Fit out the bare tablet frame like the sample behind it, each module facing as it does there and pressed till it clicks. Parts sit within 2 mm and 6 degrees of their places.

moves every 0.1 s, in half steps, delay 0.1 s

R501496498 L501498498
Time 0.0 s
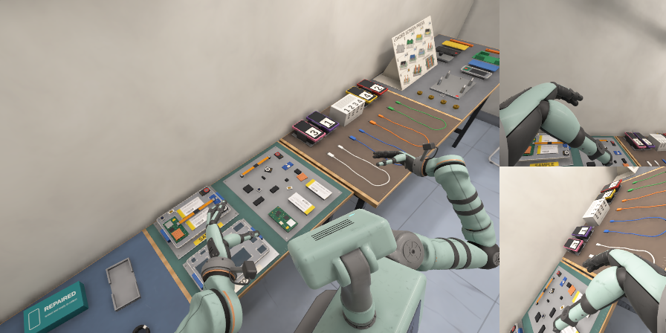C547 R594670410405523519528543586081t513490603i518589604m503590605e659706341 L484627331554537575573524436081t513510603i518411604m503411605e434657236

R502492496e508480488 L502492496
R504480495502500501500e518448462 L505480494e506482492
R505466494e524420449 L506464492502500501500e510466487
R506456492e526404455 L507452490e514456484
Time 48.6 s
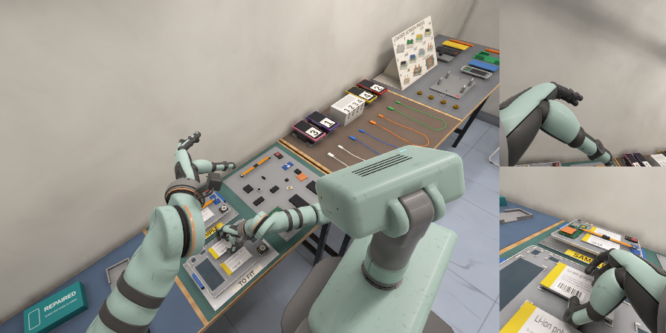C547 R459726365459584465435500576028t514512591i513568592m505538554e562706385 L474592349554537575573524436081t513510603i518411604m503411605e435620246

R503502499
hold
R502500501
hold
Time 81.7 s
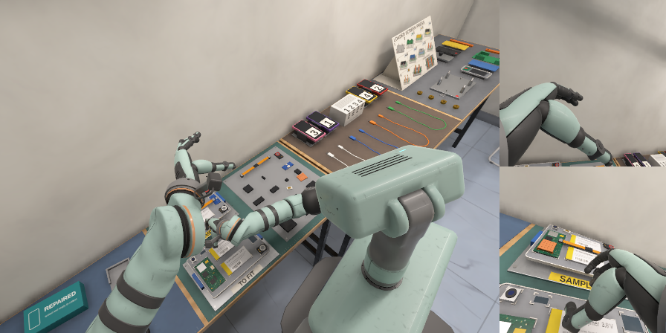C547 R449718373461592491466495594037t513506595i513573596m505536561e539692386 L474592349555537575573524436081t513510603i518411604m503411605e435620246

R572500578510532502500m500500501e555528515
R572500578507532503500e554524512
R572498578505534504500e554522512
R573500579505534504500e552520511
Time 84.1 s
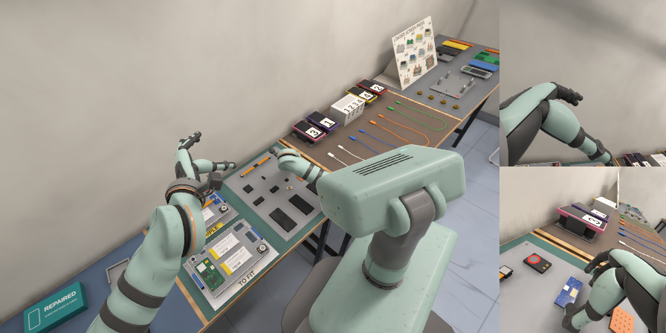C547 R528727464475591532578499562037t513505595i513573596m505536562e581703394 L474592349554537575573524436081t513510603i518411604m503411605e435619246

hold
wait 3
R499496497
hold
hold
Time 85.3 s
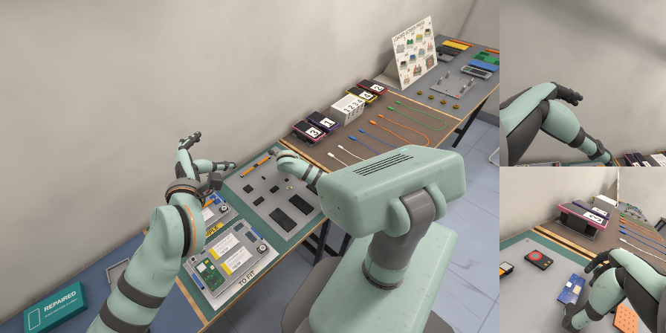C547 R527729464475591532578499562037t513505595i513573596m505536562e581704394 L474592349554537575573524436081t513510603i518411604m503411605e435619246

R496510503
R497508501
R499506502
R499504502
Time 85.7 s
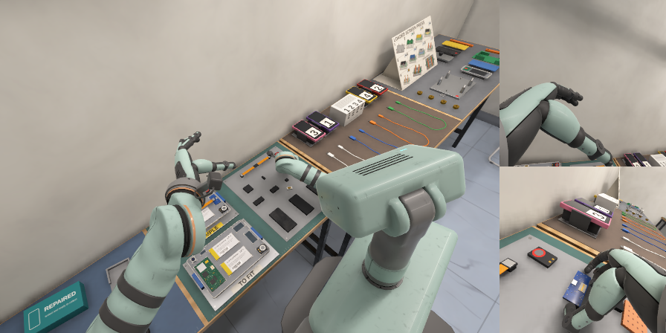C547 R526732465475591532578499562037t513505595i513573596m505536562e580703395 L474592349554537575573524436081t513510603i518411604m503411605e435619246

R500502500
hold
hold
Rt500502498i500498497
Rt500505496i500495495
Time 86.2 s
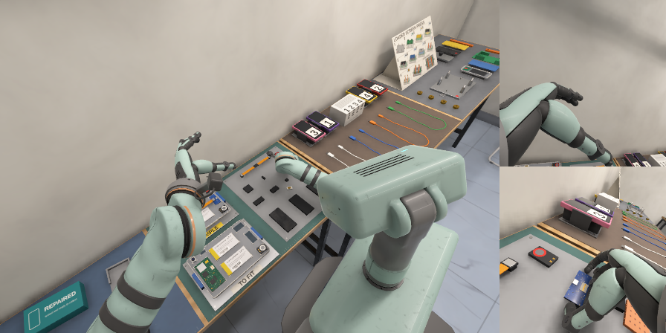C547 R525732465475591532578500562037t513505595i513573596m505536562e580703395 L474592348554537575573524436081t513510603i518411604m503411605e435619246

hold
Rt500506498i500496498
Ri500496500
Rt500504500i500498500
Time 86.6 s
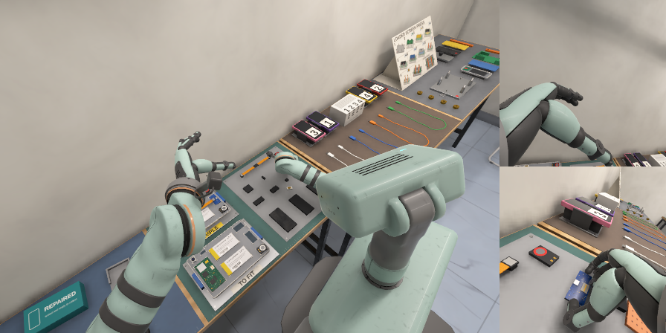C547 R525732465475591532578500562030t513510591i513568591m505536562e580703395 L474592349554537575573524436081t513510603i518411604m503411605e435619246

Rt500503499i500497499
Rt500506499i501494498m500500498
Rt500508499i501491498m500500497
hold
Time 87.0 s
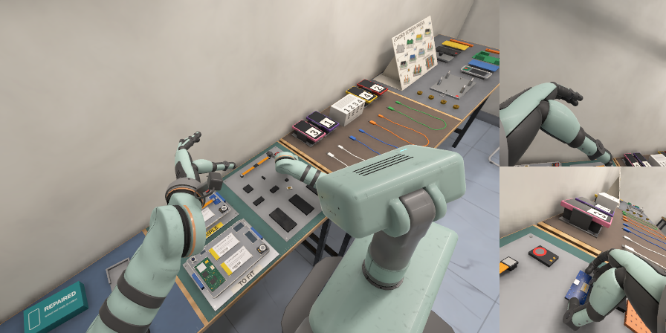C547 R525732465475591532578499562029t513511591i513569592m505536561e580703395 L474592349554537575573524436081t513510603i518411604m503411605e435619246

Rt500508498m500500497
Rm500500497
hold
Rm500500497
R503490499
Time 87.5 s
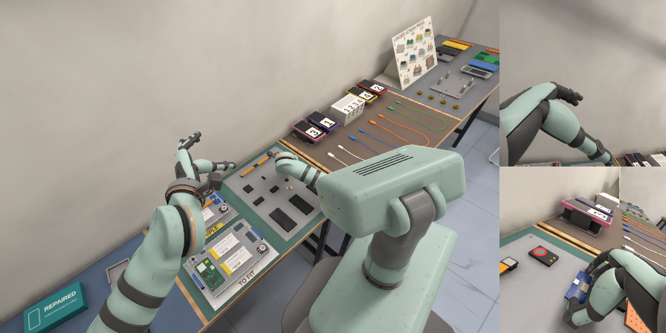C547 R525732465475591532578499562029t514511591i513569592m505536557e580703395 L474592349554537575573524436081t513510603i518411604m503411605e435619246

R503484499500498500500
R501482498500490500500t499507498m500500498
R501480498500482500500e524492514
R501478494500476500500e534490516
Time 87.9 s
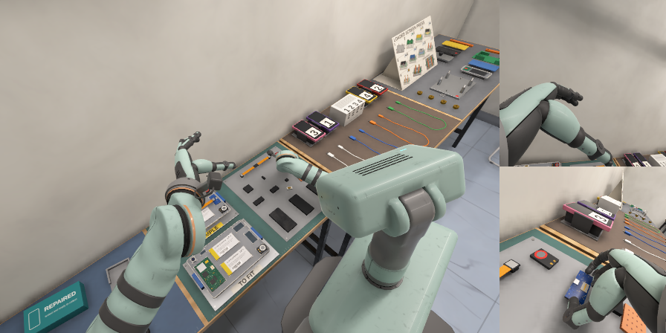C547 R525730465473591531575499566029t514512591i513569592m505537554e581703395 L474592349554537575573524436081t513510603i518411604m503411605e435619246

R498476490500470500500
R495476487499466502500m500501499
R493478481499462502500
R492480479500462500500
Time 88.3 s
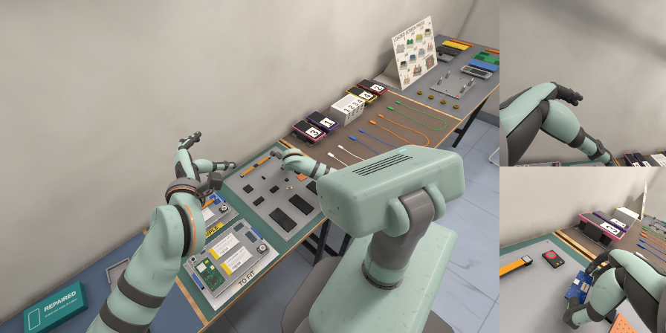C547 R524725463467591524557499582029t514512591i513569592m505537553e589701398 L474592349554537575573524436081t513510603i518411604m503411605e435620246

R493482477500462500500
R491484476499462502500e542478513
R491486476499462502500e540474514
R491488476500462500500
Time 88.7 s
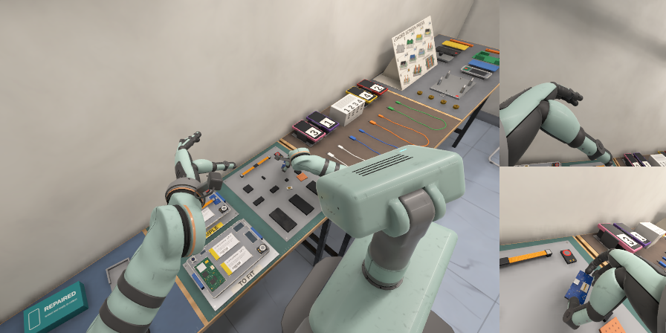C547 R522722457461591513531499595029t514512591i513569592m505537553e599697400 L474592349554537575573524436081t513510603i518411604m503411605e435620246

R491490476500464500500
R490490475500464500500
R490490475499462502500
R490492475499462502500
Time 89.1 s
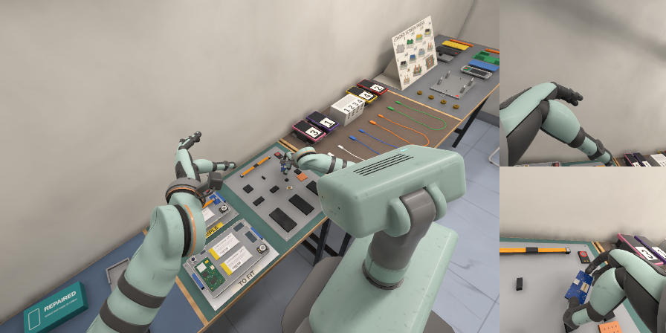C547 R519720451459591501499499600029t514512591i513569592m505537553e608691402 L474592349554537575573524435081t513510603i518411604m503411605e435620246

R490492475500462500500
R488494474500462500500
R488494474497462501500
R488494474497462501500
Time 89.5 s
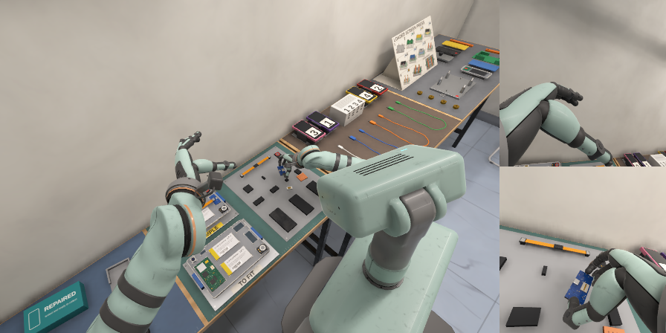C547 R517720446461591490474499597029t514512591i513569592m505537553e611688404 L474592349554537575573524436081t513510603i518411604m503411605e435620246

R490494475500462500500t498507498i502490497
R490494473500462500500
R489494473500462500500
R488496474500464500500
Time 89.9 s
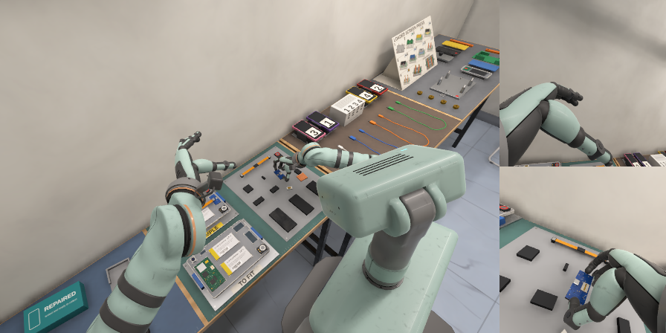C547 R514719440465591479447500585029t513512591i514569592m505537553e613683406 L474592349554537575573524436081t513510603i518411604m503411605e435620246

R488496474499464502500
R488496474499462502500
R488496474500462500500
R487494472500462500500
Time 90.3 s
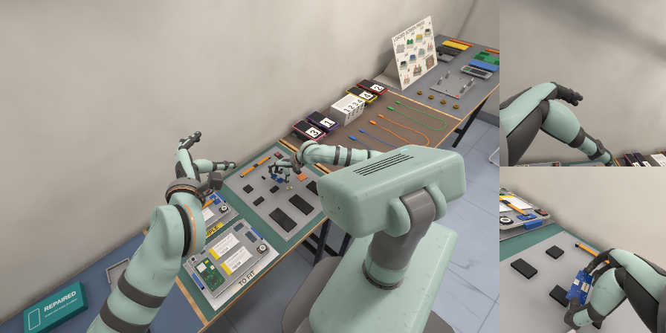C547 R511719434474591469423499564029t512512591i514569592m505537553e611678410 L474592349554537575573524436081t513510603i518411604m503411605e435620246

R487496472500462500500
R487496472500462500500
R486496473500462500500
R488496474500462500500
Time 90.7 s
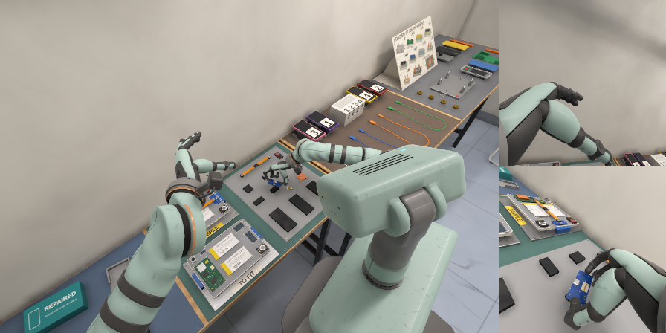C547 R509719428482591463410500543029t512512591i514569592m505537553e608678411 L474592349554537575573524436081t513510603i518411604m503411605e435620246

R489498473500462500500
R487496472500462500500
R487496472500462500500
R487498472500462500500
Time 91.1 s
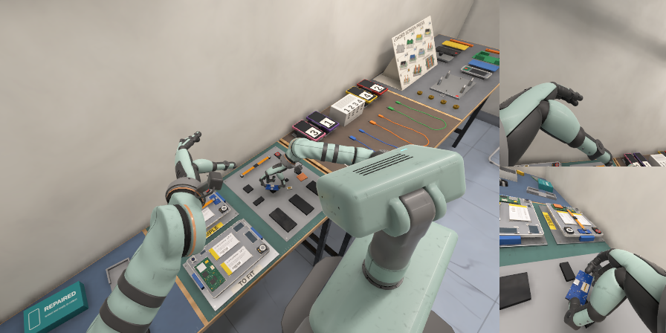C547 R506719423494591460401500515029t512512591i514569592m505537553e602679413 L474592349554537575573524436081t513510603i518411604m503411605e435619246

R487496472500464500500
R487496472500464500500
R487496472500462500500t501507498
R487496472500462500500
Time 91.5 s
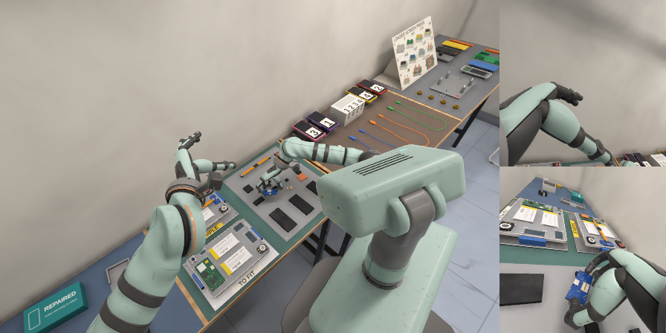C547 R503719416507591460402499482029t512512591i514569592m505537553e591680414 L474592349554537575573524436081t513510603i518411604m503411605e435619246

R487496472500462500500
R488496470500462500500
R486496469500464500500
R487496472501464498500
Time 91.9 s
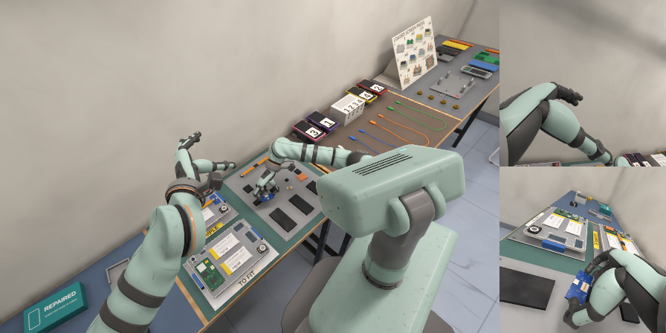C547 R501719411516591463409499458029t513512591i514569592m505537553e583680415 L474592349554537575573524436081t513510603i518411604m503411605e435619246

R487496472501462498500
R488496470500462500500
R488498470500464500500
R487498472500464500500
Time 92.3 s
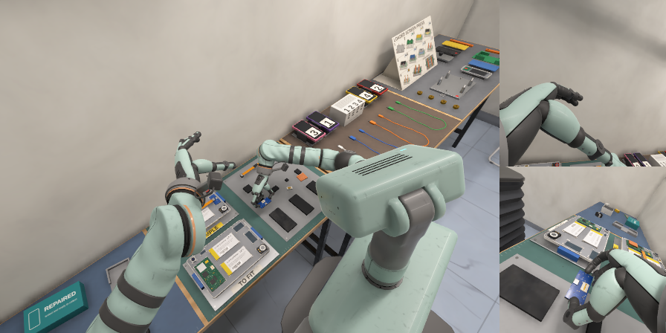C547 R498719405527591469425500434029t513512591i514569592m505537553e573679414 L474592349554537575573524436081t513510603i518411604m503411605e435619246

R488496470500462500500
R489496471502462501500
R489496471502462501500
R488496470500464500500
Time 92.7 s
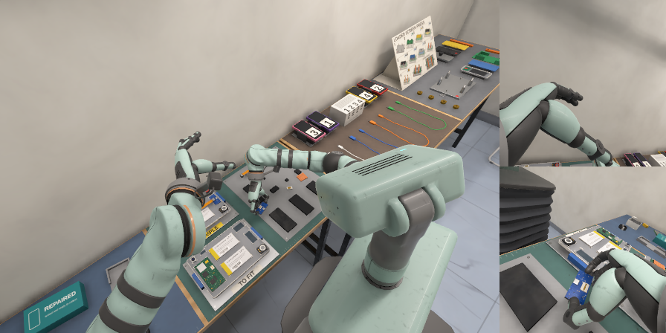C547 R495719399534591478447500415029t513512591i514569592m505537553e562677413 L474592349554537575573524436081t513510603i518411604m503411605e435619246

R488496470500464500500
R488496470500462500500
R489498471500462500500
R490498469500464500500
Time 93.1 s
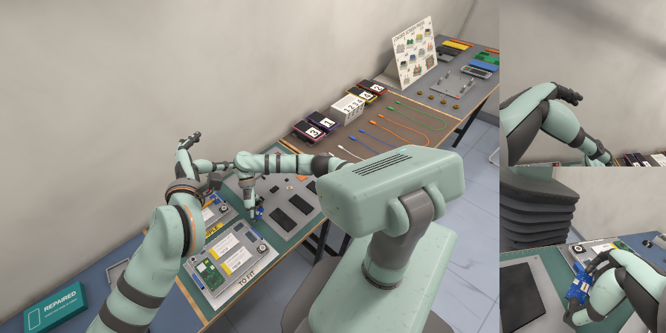C547 R492719392540591490477500403029t513512591i514569592m505537553e549674408 L474592349554537575573524436081t513510603i518411604m503411605e435619246

R490498469502462501500
R489496471502462501500
R489496471500462500500
R491498472500464500500
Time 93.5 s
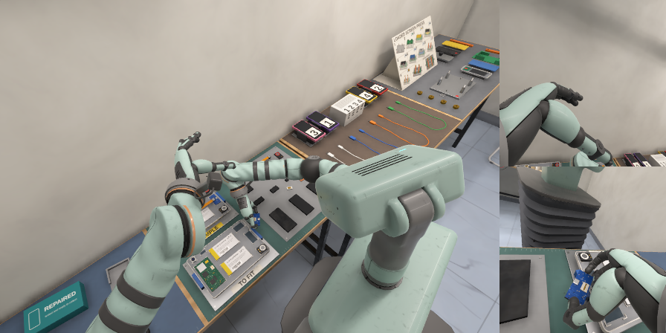C547 R490719387541591501502500400029t513512591i514569592m505537553e541673404 L474592349554537575573524436081t513510603i518411604m503411605e435619246

R491500472500464500500
R491500472500462500500
R491502472500462500500
R491502472500464500500e463484467
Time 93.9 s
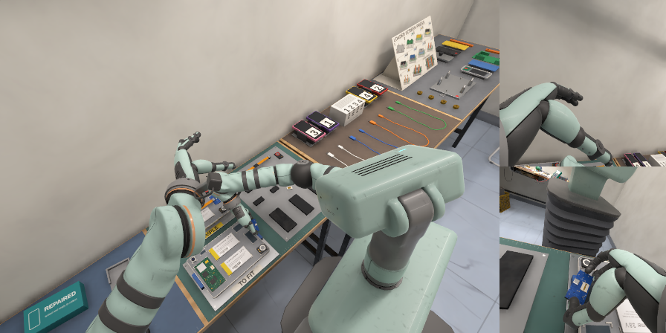C547 R487720380539591513534499406029t513512591i514569592m505537553e530670396 L474592349554537575573524436081t513510603i518411604m503411605e435619246

R491504472502464501500e463478470
R494506475502466501500e468482469
R496506480499472502500e473488472
R500508487499478502500e480494477
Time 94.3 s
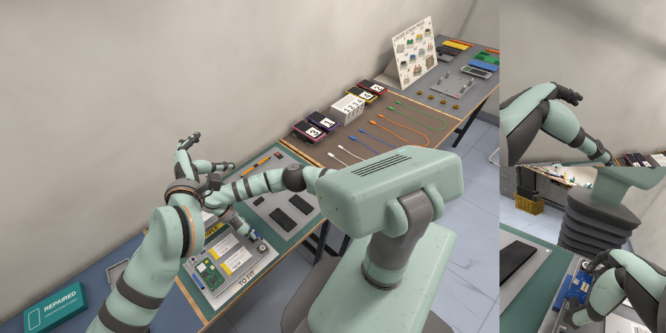C547 R484722375534591523556500417029t513512591i514569592m505537553e524666390 L474592348554537575573524436081t513510603i518411604m503411605e435619246

R502508492500482500500e485498480
R502508496500488500500e490500484
R503506499e494500490
R503502499500498500500
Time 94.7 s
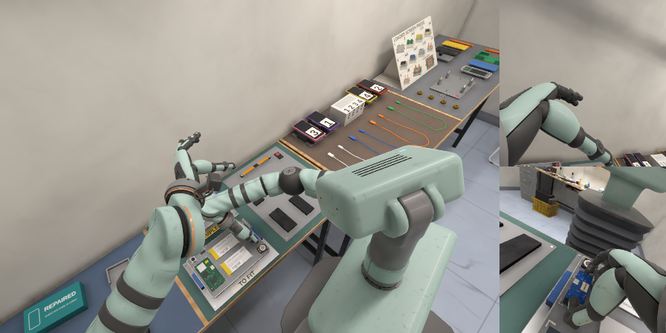C547 R484724374532591526564500423029t513512591i514569592m505537553e522666387 L474592348554537575573524436081t513510603i518411604m503411605e435619246

hold
hold
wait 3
R505498503
hold
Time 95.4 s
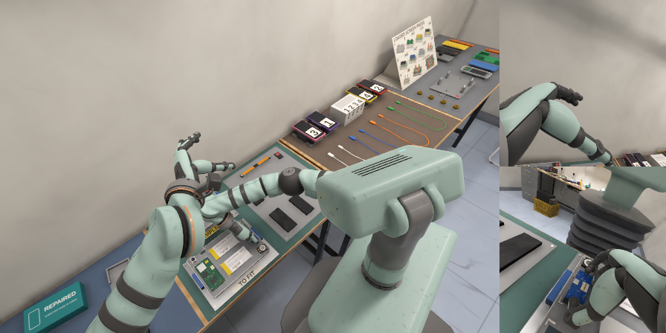C547 R484725374532591526564500424029t513512591i514569592m505537553e522666387 L474592348554537575573524436081t513510603i518411604m503411605e435619246

hold
R504496500
hold
hold
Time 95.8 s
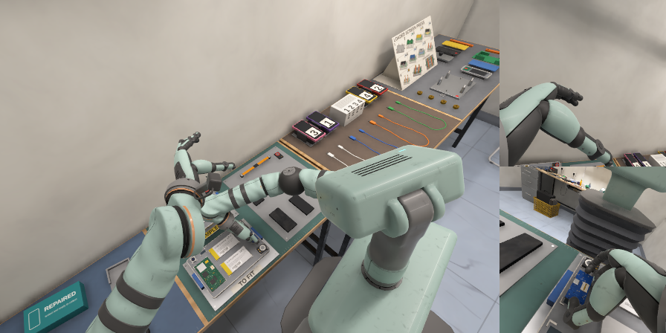C547 R484725374532591526564500423029t513512591i514569592m505537553e522666387 L474592348554537575573524436081t513510603i518411604m503411605e435619246

R504500502499500502500
R504502502
R502502501
R502502501
R502502501
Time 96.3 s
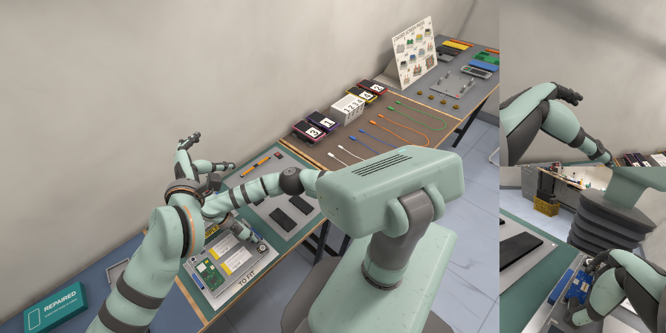C547 R484726374531591526564500424029t513512591i514569592m505537553e522666387 L474592349554537575573524436081t513510603i518411604m503411605e435619246

R503502499
R504502500
R504502500
hold
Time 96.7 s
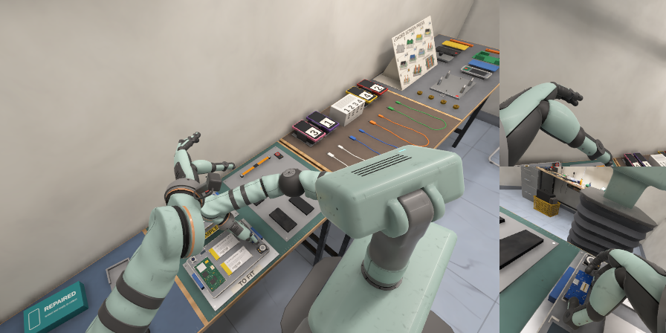C547 R484727375531591526564500423029t514511591i514569592m505537553e522667386 L474592348554537575573524436081t513510603i518411604m503411605e435619246

hold
R504500500t500510498i501488497
R504502500t500518495i502481493m500500501
R504504500t502525492i504474489
R504508500t502526491
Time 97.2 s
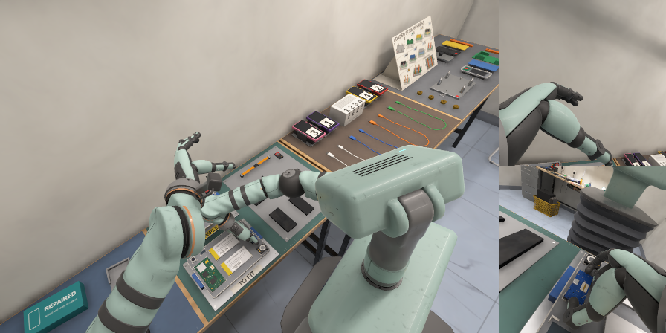C547 R484727375531592526564500424030t514511592i514569591m505537553e522667386 L474592348554537575573524436081t513510603i518411604m503411605e435619246

R504512502t501526491m500500499
R505516503
R507520503t500526490
R507524503
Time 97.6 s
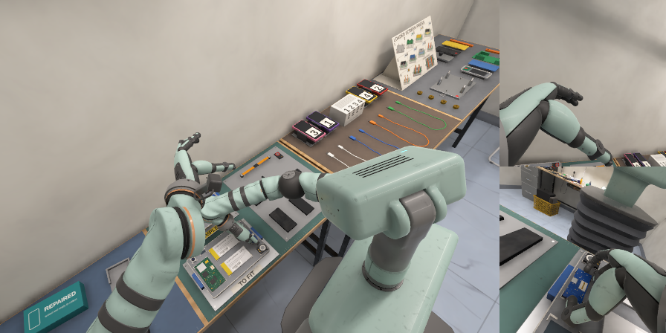C547 R483727374531592526564500424029t516511592i517569591m505537553e521667385 L474592348554537575573524436081t513510603i518411604m503411605e435619246

R509524504
hold
R510516502
R510508502
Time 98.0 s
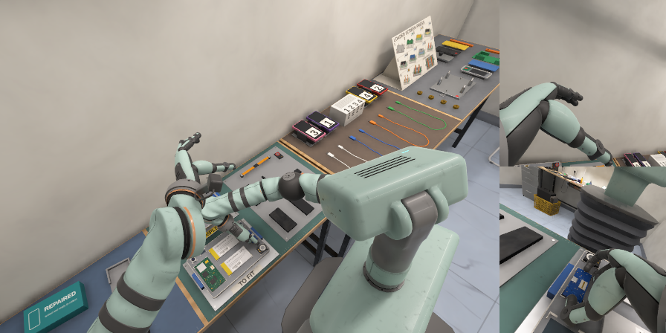C547 R483728374530592526565501424029t518512591i518569591m505537553e521668384 L474592348554537575573524436081t513510603i518411604m503411605e435620246

R510502502
R510498502
R510498502
hold
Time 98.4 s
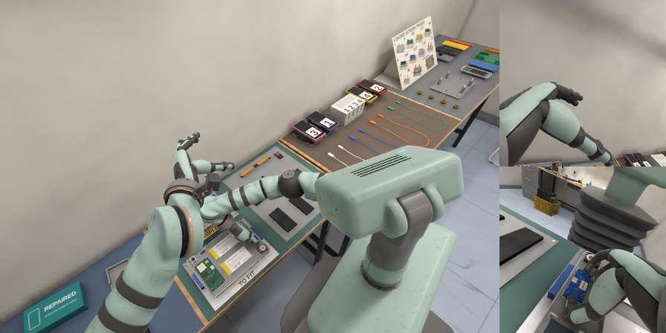C547 R483727374531592526565500424029t516512592i516569592m505537553e522667386 L473592349555537575573524436081t513510603i518411604m503411605e435619246

hold
hold
R508498502t500520494i501479492
Rt500507498i500492498
R508496502t500499500i500500501
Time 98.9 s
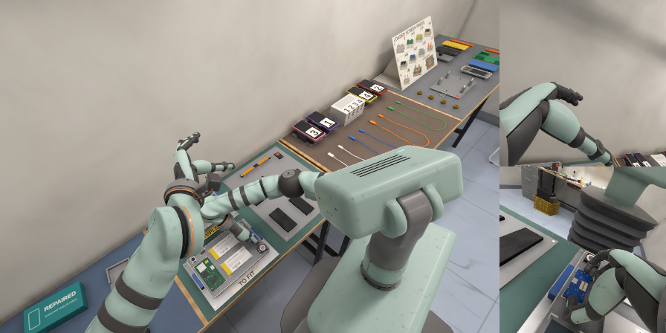C547 R483727375531591526564500424029t515512592i516569592m505537553e522667386 L473592348554537575573524436081t513510603i518411604m503411605e435619246

R506494501t499498500i501501502
R506486501499502502500i501503503
R506480501501504503500t501497501i501504504m500500501
R505476504505510509500t500495502i499502501m500499505
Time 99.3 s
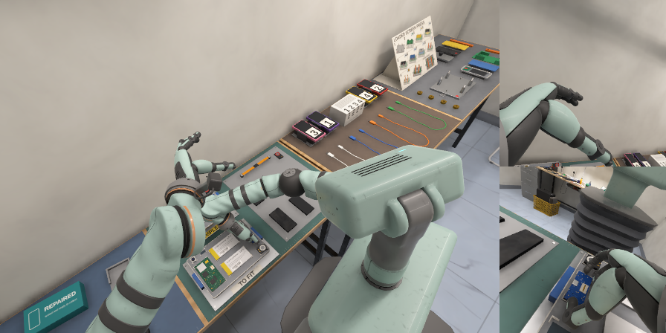C547 R484726375530592526564500423031t514511592i516570594m505537553e522667387 L474592348555537575573524436081t513510603i518411604m503411605e435619246

R504476511506518516500t499496502i498500500m500498506
R506478520506522520500i497500499m500499506
R509480528508526521500m500500505
R509484533507528523500t499500500m500501504
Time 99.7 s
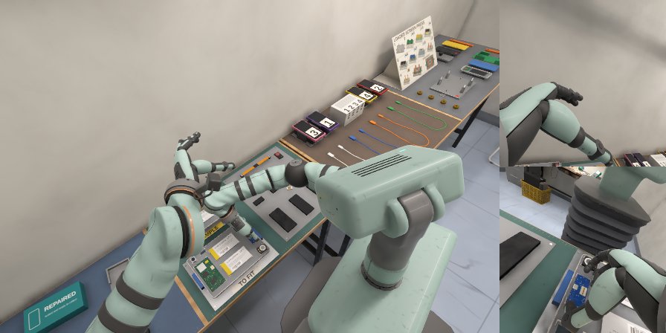C547 R484722377523593527554510417035t514506594i514572595m505536558e528665396 L473592348555537575573524436081t513510603i518411604m503411605e435619246

R507488532506528525500
R507490532507528523500
R508492535505528522500
R508492535502528523500
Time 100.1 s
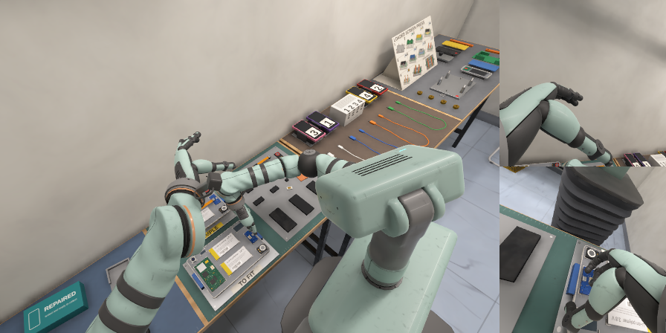C547 R485719384512595528532523408036t513506594i513573595m505537562e540666406 L474592349554537575573524436081t513510603i518411604m503411605e435619246

R508494535501528525500
R508496535501528525500
R506496534501530522500
R506496534499530522500
